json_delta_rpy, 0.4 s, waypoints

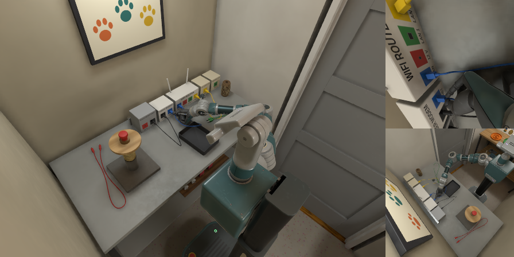R 673 -252 43, 85 51 -13, 0 -24 -97, 0, tips 12 37 123, 17 52 125, 6 45 63, -10 42 56, -22 42 50. Base. Camera -103 376 961, 48 -49 -73, -70 -72 2

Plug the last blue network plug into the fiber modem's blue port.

{"arm": {"position": {"x": 2.8, "y": 1.2, "z": -1.2}, "rotation": {"roll": 0.1, "pitch": -0.6, "yaw": -0.2}, "thumb": {"thumb_x": 3.1, "thumb_y": -4.7, "thumb_z": 0.1}, "index": {"index_x": -0.5, "index_y": 7.9, "index_z": 0.0}, "middle": {"middle_x": 0.0, "middle_y": -1.0, "middle_z": 6.2}, "ring": {"ring_x": 0.0, "ring_y": -1.8, "ring_z": 6.0}, "little": {"little_x": 1.0, "little_y": -1.6, "little_z": 5.6}}, "base": {"forward": 0.4, "left": 0.0, "turn_left": 0.1}}
